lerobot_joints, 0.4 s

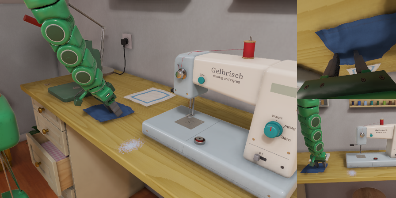R joints -61 10 12 34 -7 -4 -39, 270 519 819, -1 50 -86, -100 -2 -1, 40. Camera 1031 102 1217, -74 56 -38, 61 79 0
{"j1.pos": -60.8, "j2.pos": 9.9, "j3.pos": 11.5, "j4.pos": 34.2, "j5.pos": -7.4, "j6.pos": -3.6, "j7.pos": -38.9, "grip.pos": 43}

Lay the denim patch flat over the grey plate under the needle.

{"j1.pos": -60.3, "j2.pos": 10.1, "j3.pos": 12.1, "j4.pos": 34.1, "j5.pos": -8.4, "j6.pos": -3.4, "j7.pos": -39.7, "grip.pos": 22}
